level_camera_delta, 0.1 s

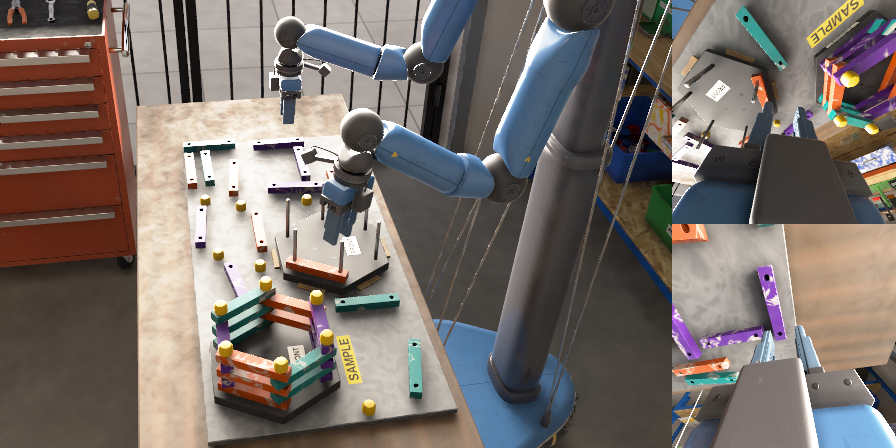R -79 1042 1757, -3 100 2, -21 -2 98, 32. L 43 948 1174, -15 99 -4, -62 -12 -77, 32. Base. Camera 2020, 3 62 78, 100 -4 0

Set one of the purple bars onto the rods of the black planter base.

R491524487498500497500 L518483471493517505500 B500500500
